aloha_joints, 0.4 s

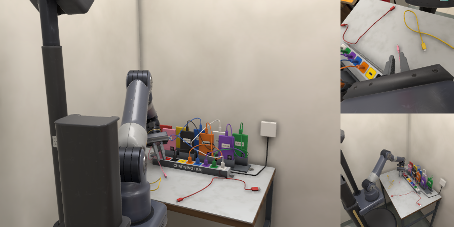R joints -12 56 65 -18 99 -19, 484 22 73, -55 -43 -72, -59 81 -4, 16. Torso joints 494. Base. Camera -804 -391 590, 94 27 -22, 27 -96 -1
[-0.210, 0.982, 1.141, -0.311, 1.723, -0.335, 0.15, 0.494, 0.000, 0.000, 0.000]

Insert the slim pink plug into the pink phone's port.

[-0.203, 1.022, 1.128, -0.304, 1.732, -0.354, 0.15, 0.494, 0.000, 0.000, 0.000]
